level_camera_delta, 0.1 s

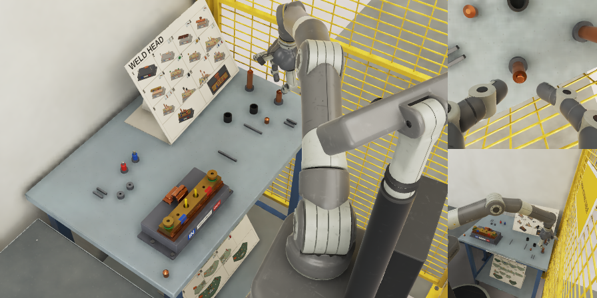R 194 1354 1477, -4 100 8, -42 -9 90, 33, tips 0 -29 176, 30 124 157, 0 27 178, -30 124 157. Camera 1446, 0 75 66, 100 0 0

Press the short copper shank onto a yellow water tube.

R499502500500500500501t500500500i500500500m500500500r500500500
